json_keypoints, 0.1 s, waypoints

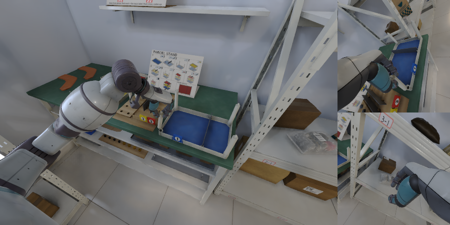R 589 -512 367, 1 1 -100, 100 0 1, 28, tips 21 34 153, 30 82 155, 6 82 155. L 613 241 175, 13 12 -98, -70 72 0, 9, tips 20 -41 153, 34 -71 155, 8 -72 154. Base. Head 23 42. Camera 208 32 594, 69 29 -67, 39 -92 0
{"right": {"points": [587.7, -512.9, 487.4, 565.6, -512.2, 367.1, 613.2, -512.4, 367.8], "thumb": [21.1, 34.1, 153.1], "index": [29.7, 82.3, 154.8], "middle": [5.9, 81.9, 154.5]}, "left": {"points": [598.1, 226.6, 293.2, 603.1, 251.6, 175.1, 623.6, 230.5, 175.1], "thumb": [20.2, -41.3, 152.8], "index": [33.8, -70.5, 154.9], "middle": [7.8, -71.6, 154.1]}, "base": [0.0, 0.0, 0.000], "head": [0.396, 0.734]}

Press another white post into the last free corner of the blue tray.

{"right": {"points": [589.5, -512.6, 487.5, 565.8, -512.7, 367.5, 613.3, -512.6, 367.5], "thumb": [21.1, 33.7, 153.1], "index": [29.7, 82.5, 154.8], "middle": [5.9, 80.7, 153.6]}, "left": {"points": [599.6, 235.0, 287.7, 606.5, 249.4, 168.4, 620.5, 235.0, 169.1], "thumb": [25.5, -73.7, 139.8], "index": [30.1, -52.0, 147.2], "middle": [7.5, -57.6, 147.1]}, "base": [0.0, -0.3, 0.000], "head": [0.398, 0.734]}
